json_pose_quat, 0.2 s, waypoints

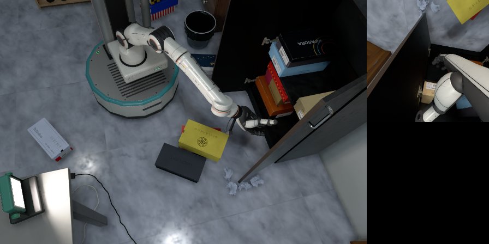R 899 382 603, 65 76 5, -12 17 -98, 136, tips 22 -43 157, 30 175 157, 6 175 159, -18 177 153, -41 170 127. Base. Camera 1139 -283 1747, -36 24 -90, 46 88 5
{"arm": {"position": [0.899, 0.382, 0.603], "rotation": [0.702, -0.620, 0.300, -0.182], "gripper": 0.136, "thumb": [0.022, -0.043, 0.157], "index": [0.030, 0.175, 0.157], "middle": [0.006, 0.175, 0.159], "ring": [-0.018, 0.177, 0.153], "little": [-0.041, 0.170, 0.127]}, "base": [0.000, 0.000, 0.000]}

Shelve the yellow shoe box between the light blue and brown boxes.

{"arm": {"rotation": [0.702, -0.621, 0.298, -0.182], "index": [0.030, 0.176, 0.157], "ring": [-0.018, 0.176, 0.153], "little": [-0.041, 0.172, 0.125]}, "base": [-0.121, 0.021, -0.236]}
